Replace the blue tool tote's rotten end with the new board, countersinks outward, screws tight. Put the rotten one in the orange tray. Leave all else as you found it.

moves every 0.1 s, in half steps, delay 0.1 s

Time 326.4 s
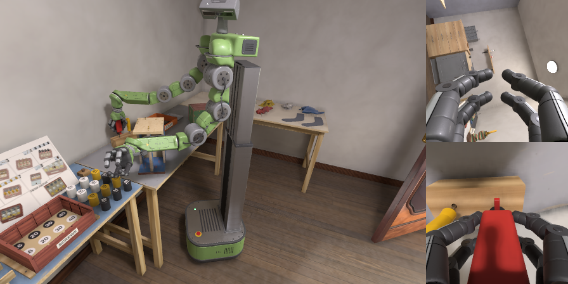C528 R336672603482597515438500422035t519476645i518526645m482524645r482477645e424604602 L420614403510479403479404519011t518514647i518486646m482486647r482514646e483624499

Ri502447466m502449466r502549467
Ri502447466m502449466r502549467
R504498501t499522492i501466486m501467486r501531486
R504496501t500502500i500496500m500496500r500504500
R504494501t500499500i500501500m500501500r500499500
Rt500499500
R504494501t500499499i500501499m500501499r500500499
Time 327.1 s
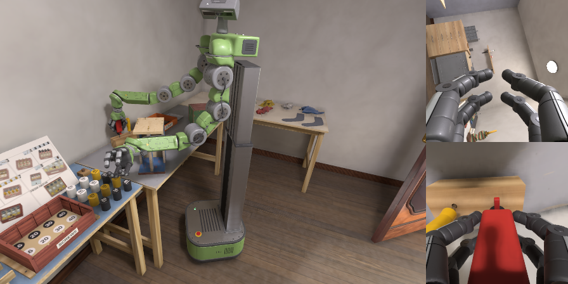C528 R336672603482597515438500422040t519473646i518529646m482527647r482475646e424604602 L420614403510479403479404519011t518514647i518486646m482486647r482514646e483624499

R504494501t500498500i500501500r500499500
R504486501t500492500i500507500m500509500r500490500
R504472499t499491501i500508501m500509501r500489501
R502452501t499494501i500506501m500508501
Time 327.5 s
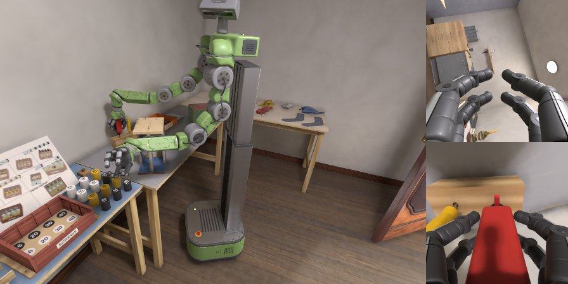C528 R336670603482597514438500422049t519468646i518532646m482531646r482470646e424603602 L420614403510479403479404519011t518514647i518486646m482486647r482514646e483624499

R504434501r500495501
R502418501t500499500i500501500
R504414501
R502420501
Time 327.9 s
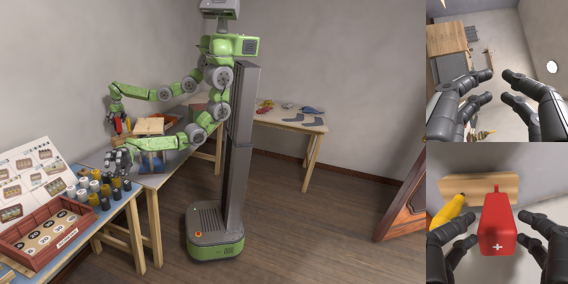C528 R336655603481597514438500422057t518463646i518537647m482536647r482463647e425602602 L420614403510479403479404519011t518514647i518486646m482486647r482514646e483624499

R502436501
R502458501
R504480501
hold
